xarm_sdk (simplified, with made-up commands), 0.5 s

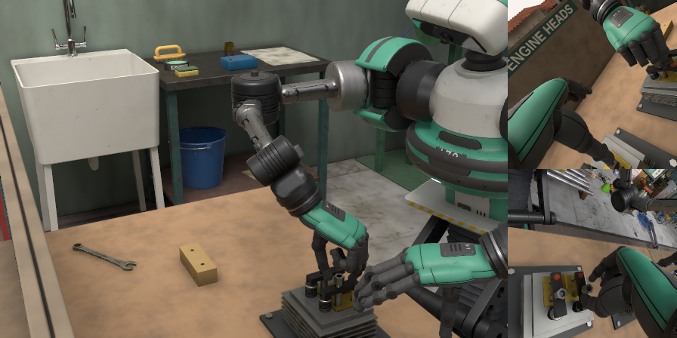R 441 19 919, 0 0 -100, -64 77 0, 12, tips 15 28 124, 15 66 125, 7 43 74, -10 40 66, -21 39 60. L 503 189 966, 24 -25 -94, -57 75 -35, 96, tips 15 12 123, 21 -106 124, 4 -106 125, -13 -107 122, -28 -104 102. Base. Camera 1060 577 1441, -58 -72 -38, -78 63 -2
right.set_servo_cartesian([441.2, 19.4, 918.7, 179.7, 0.0, -140.0])
right.set_gripper_position(102)
right.move_thumb(15.2, 28.0, 124.4)
right.move_index(14.9, 65.8, 125.1)
right.move_middle(6.7, 43.1, 73.8)
right.move_ring(-9.7, 40.1, 66.3)
right.move_little(-21.0, 38.7, 59.6)
left.set_servo_cartesian([503.5, 188.7, 966.3, -159.6, 2.0, -142.0])
left.set_gripper_position(850)
left.move_thumb(15.0, 12.0, 123.1)
left.move_index(21.1, -105.6, 124.2)
left.move_middle(4.0, -106.2, 125.3)
left.move_ring(-12.6, -106.9, 121.5)
left.move_little(-28.1, -104.4, 102.2)
base.move(0.0, 0.0, 0.0)

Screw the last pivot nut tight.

right.set_servo_cartesian([440.3, 19.7, 918.3, 179.9, 0.3, -109.0])
right.set_gripper_position(71)
right.move_thumb(15.0, 28.1, 124.6)
right.move_index(15.7, 57.9, 125.2)
right.move_middle(6.7, 43.2, 74.0)
right.move_ring(-9.7, 40.2, 66.2)
right.move_little(-20.8, 38.7, 59.7)
left.set_servo_cartesian([503.1, 188.6, 965.5, -159.6, 2.0, -142.0])
